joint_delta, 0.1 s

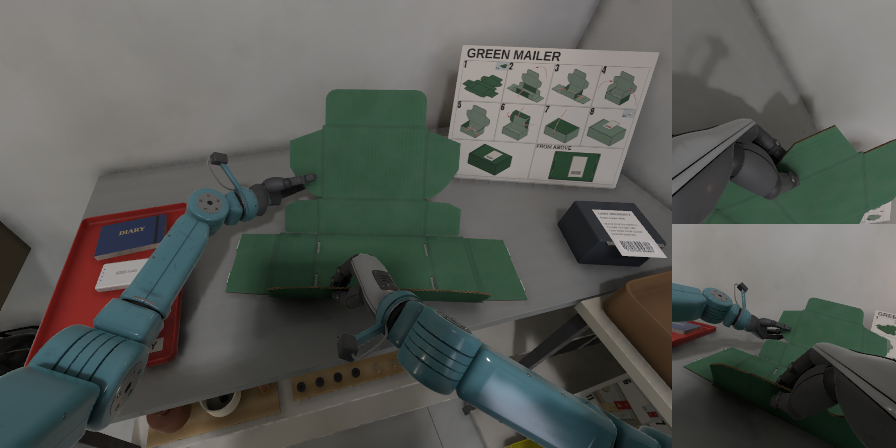R joints 24 26 -56 126 -8 -64 77, 428 -3 877, 24 49 -83, 96 -2 27, 0, tips 15 40 124, 22 52 125, 4 52 124. L joints 44 9 -20 59 79 -41 70, 673 56 913, 27 -95 17, -68 -7 73, 3, tips 16 -35 124, 22 -53 126, 8 -54 125. Torso joints 296. Base. Head 0 48. Camera 151 0 1350, 67 0 -74, 0 -100 0

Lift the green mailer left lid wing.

R500498498491500504501500t502533483i497479488m501488493 L501499500498501500499524t500512500i499482501m499486500
